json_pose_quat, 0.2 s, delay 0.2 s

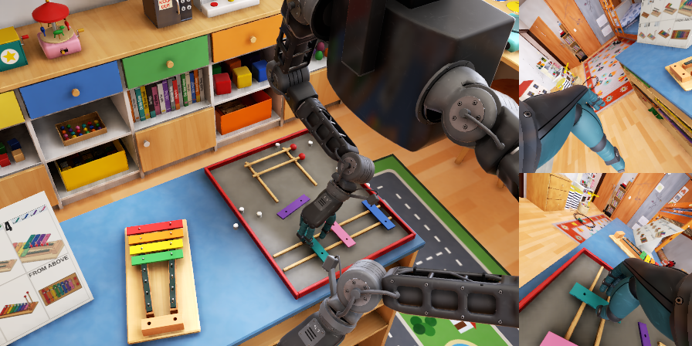R 136 -20 47, 4 -1 -100, 100 1 4, 26, tips 15 26 124, 24 67 126, 7 68 125, -10 40 66. L 429 318 239, 0 0 -100, -100 0 0, 96, tips 15 12 123, 21 -106 124, 4 -106 125, -13 -107 122. Camera 716 664 1171, -36 -61 -71, -86 50 1
{"right": {"position": [0.136, -0.020, 0.047], "rotation": [0.017, 0.703, 0.711, 0.011], "gripper": 0.026, "thumb": [0.015, 0.026, 0.124], "index": [0.024, 0.067, 0.126], "middle": [0.007, 0.068, 0.125], "ring": [-0.010, 0.040, 0.066]}, "left": {"position": [0.429, 0.318, 0.239], "rotation": [0.000, 0.707, -0.707, 0.000], "gripper": 0.096, "thumb": [0.015, 0.012, 0.123], "index": [0.021, -0.106, 0.124], "middle": [0.004, -0.106, 0.125], "ring": [-0.013, -0.107, 0.122]}}

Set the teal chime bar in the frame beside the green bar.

{"right": {"position": [0.137, -0.020, 0.026], "rotation": [0.015, 0.700, 0.714, 0.015], "index": [0.024, 0.067, 0.125]}, "left": {"position": [0.429, 0.319, 0.239]}}
